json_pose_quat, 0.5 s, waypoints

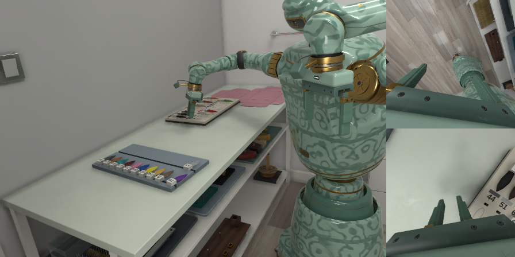R 482 -453 79, 25 0 -97, 0 -100 0, 29. L 336 333 251, -4 0 -100, 1 -100 0, 110. Base. Camera 769 889 490, -20 -92 -33, -96 25 -10
{"right": {"position": [0.482, -0.453, 0.079], "rotation": [0.002, 0.992, 0.000, 0.126], "gripper": 0.029}, "left": {"position": [0.336, 0.333, 0.251], "rotation": [0.002, -1.000, -0.005, 0.018], "gripper": 0.110}, "base": [0.000, 0.000, 0.000]}

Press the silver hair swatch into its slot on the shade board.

{"right": {"position": [0.547, -0.268, 0.078], "rotation": [-0.020, 0.978, 0.164, 0.126]}, "left": {"rotation": [0.001, -1.000, -0.005, 0.018]}}
